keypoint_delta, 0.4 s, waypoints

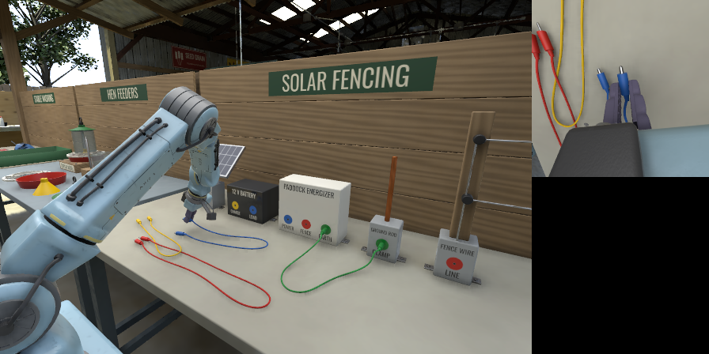R -275 375 863, -40 90 18, 41 0 91, 11. Base. Camera 427, 0 25 97, 100 0 0

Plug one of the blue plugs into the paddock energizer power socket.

R531458476518501538519501511 B500500500
